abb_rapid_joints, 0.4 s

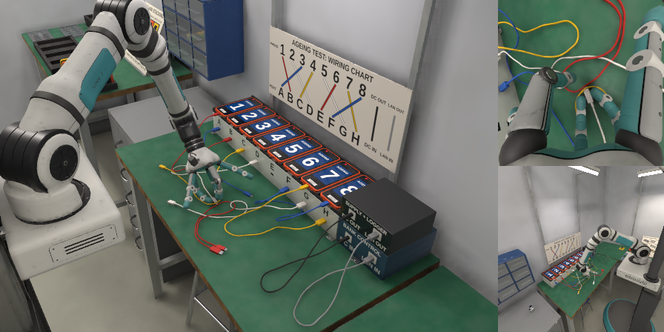R joints -36 56 99 -41 57 -26, 494 148 29, 5 -64 -77, -6 76 -64, 35, tips 0 -25 147, 109 -35 133, 15 20 147, -15 21 147, -113 -37 129. Torso joints 737. Base. Camera 29 -805 861, 43 70 -57, 85 -53 -1
MoveAbsJ [-36.1,55.5,99.2,-40.7,56.7,-25.6], vmax, fine, tool0;
g_MoveTo 34.8;
Set_thumb [0.0,-25.4,146.6];
Set_index [108.8,-35.0,133.0];
Set_middle [15.0,20.4,146.6];
Set_ring [-14.8,20.7,146.7];
Set_little [-112.8,-36.8,129.0];
Set_torso [737.3];
Set_base [0.0,0.0,0.0];

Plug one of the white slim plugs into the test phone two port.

MoveAbsJ [-38.1,54.9,97.6,-38.5,58.9,-26.5], vmax, fine, tool0;
g_MoveTo 33.1;
Set_thumb [0.0,-24.8,146.6];
Set_index [112.6,-36.2,129.1];
Set_middle [14.7,20.0,146.5];
Set_ring [-14.8,19.7,146.7];
Set_little [-112.8,-37.1,129.1];
